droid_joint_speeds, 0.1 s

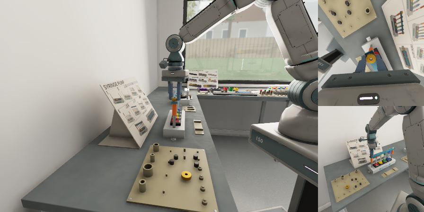R joints 27 22 -1 101 1 57 -76, 492 -229 194, -1 1 -100, 74 -68 -1, 28. Torso joints 491. Camera 679 421 338, -17 -95 -26, -98 18 -1

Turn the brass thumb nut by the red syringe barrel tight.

[-0.29, 0.00, -0.38, 0.01, 0.19, -0.01, 1.84, 1.00, 0.000]
